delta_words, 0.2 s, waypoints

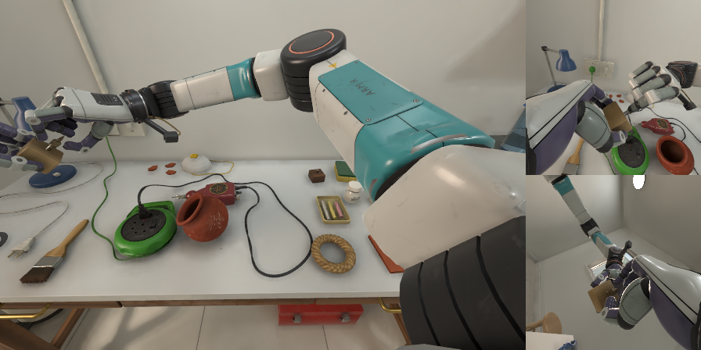R -361 161 319, -75 54 -40, -18 -73 -66, 9, tips 18 28 104, 17 68 105, 6 36 86, -9 31 78, -18 32 70. L -381 176 307, 64 70 33, 44 2 -90, 39, tips 15 -18 122, 21 -73 123, 4 -72 123, -12 -65 119, -28 -67 108. Camera 1200, 0 57 82, 100 0 0

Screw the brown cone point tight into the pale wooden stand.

R left 2 near 1 tipaway 0t500499500i500500500m500500500r500500499l500500501 L right 0 close 15t505462486i499524494m500513496r500500500l500501500
